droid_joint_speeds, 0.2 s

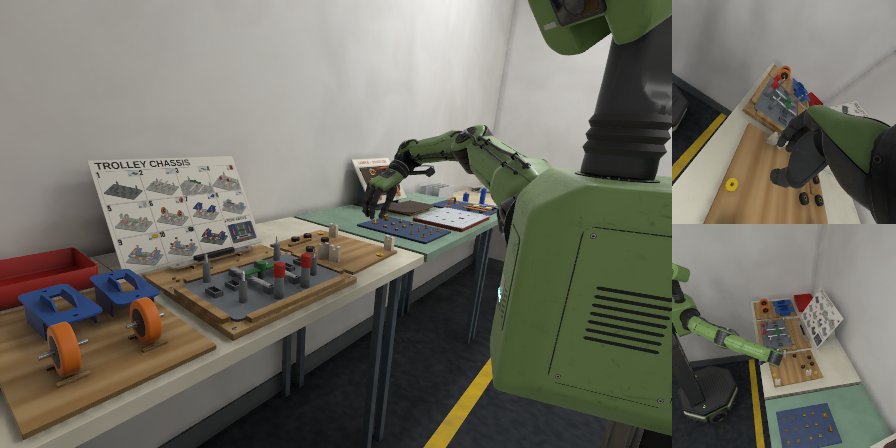R joints -41 112 39 90 63, 424 -595 138, 20 7 -98, 45 88 15, 35, tips 15 21 125, 24 71 125, 6 72 125, -10 40 66. Torso joints 579. Base. Camera 192 442 383, 31 -91 -26, -94 -34 6

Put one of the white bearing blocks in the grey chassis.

[-0.26, -0.16, -0.60, 0.12, -0.52, 0.63, 0.000, 0.000, 0.000, 0.000, 0.000, 0.000, 0.000, 0.000, 0.000, 0.000, 0.000, 0.000, 0.000, 0.000, 0.000, 0.00]
